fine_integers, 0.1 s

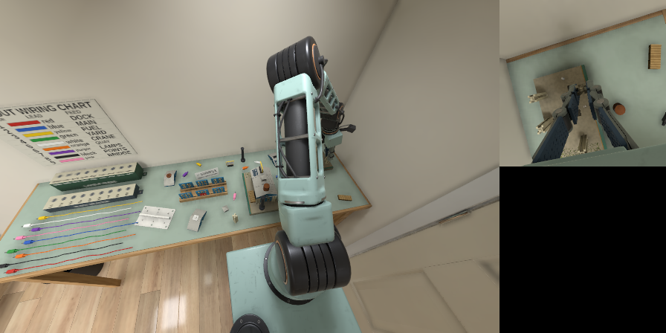R 460 -378 119, -1 -34 -94, -100 3 1, 15. Base. Head -11 52. Camera -7 120 739, 60 -12 -79, -20 -98 0
46024,-37808,11852,20000,-20525,3483,1540,0,0,0,-2000,9073

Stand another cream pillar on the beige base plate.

48445,-33911,11052,20096,-20444,3500,0,-17,-3,-1,-1995,9073
